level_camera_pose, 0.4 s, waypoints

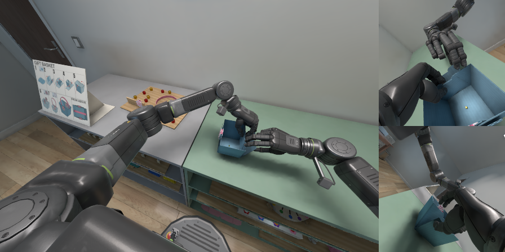R 234 410 277, -62 68 40, -73 -69 3, 48, tips 15 16 124, 24 79 125, 7 78 125, -10 40 66, -22 39 59. L 233 430 348, 13 98 -14, -92 17 35, 0, tips 15 -37 123, 22 -50 124, 4 -48 124, -10 -43 56, -22 -42 51. Base. Head 22 44. Camera 509, -1 73 69, 100 2 0
R558603319438568540427431503048t500500500i500500500m500500500r500500500l500500500 L558608337513598486408517535000t500500500i500500500m500500500r500500500l500500500 B500500500 E500500

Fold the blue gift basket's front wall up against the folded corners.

R556603320464583543411455512042t500505500i500497500m500498500l501500500 Lt502479491i498510496m502511493r500501500
